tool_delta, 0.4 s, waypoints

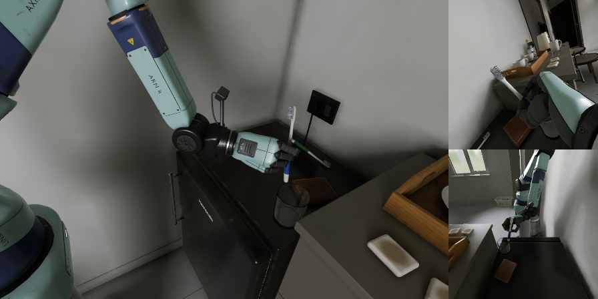R 177 328 460, 85 37 38, 50 -30 -81, 2, tips 18 34 107, 18 57 108, 6 44 68, -10 42 60, -22 40 55. Camera 512, 3 59 81, 100 -6 0

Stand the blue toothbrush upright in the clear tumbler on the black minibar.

R480550476470517545498t500502499i500497499m500500500l500500500
